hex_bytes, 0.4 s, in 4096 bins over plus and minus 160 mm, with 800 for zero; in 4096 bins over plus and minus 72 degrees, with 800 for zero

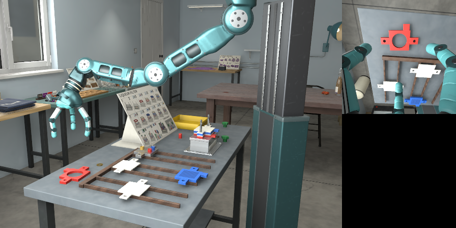R -368 334 1173, 0 100 0, 75 0 66, 114, tips 0 -66 153, 57 33 153, -56 33 153. Base. Camera 1316, 0 22 98, 100 -1 0

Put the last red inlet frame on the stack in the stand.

7FD7FD88B800800800399800800800800800800800800800800800800
